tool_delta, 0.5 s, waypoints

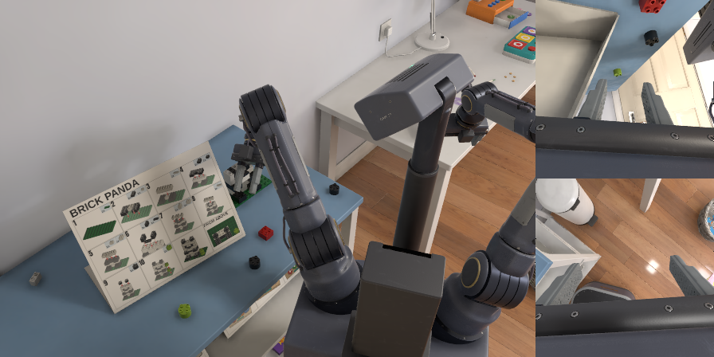R 490 974 1182, -1 92 39, 100 1 2, 110. L -97 1047 1088, -23 62 -75, 84 -26 -47, 43. Base. Camera 1193, -2 68 73, 100 3 0

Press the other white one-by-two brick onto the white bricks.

R500500500500500500500 L470525506481531441503 B500500499
